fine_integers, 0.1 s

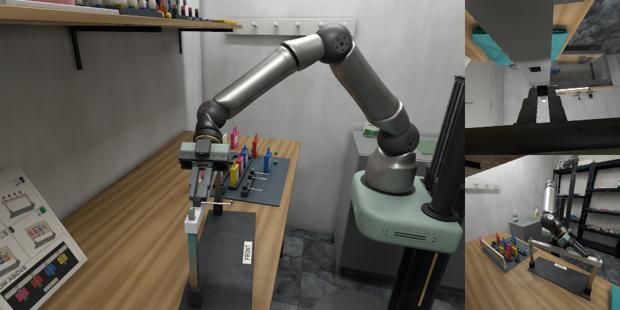R 519 472 252, -14 83 -55, -99 -16 0, 15. Base. Camera 306 994 573, 24 -89 -38, -96 -26 1
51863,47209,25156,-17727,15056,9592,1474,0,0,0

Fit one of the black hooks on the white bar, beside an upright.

51870,47221,24764,-17782,15169,9604,0,2,8,0
